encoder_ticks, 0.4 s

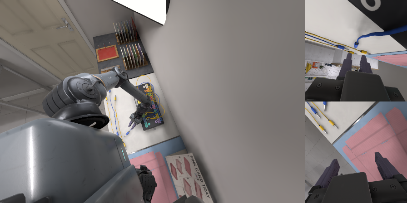R joints -48 14 -32 132 -20 -90 -1, 40 -55 228, -22 17 -96, 78 -57 -28, 94. L joints 24 45 -86 77 -69 5 135, 76 253 74, -69 -32 -65, 40 -92 2, 24. Torso joints 706. Head 64 68. Camera 185 51 994, 16 34 -93, 90 -44 0
1502,2208,1679,3549,1817,1025,2038,94,2324,2556,1071,2922,1268,2106,3584,24,706,2776,2822

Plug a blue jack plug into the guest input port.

1501,2207,1681,3549,1817,1026,2036,94,2327,2515,1060,2851,1251,2133,3567,24,706,2775,2822
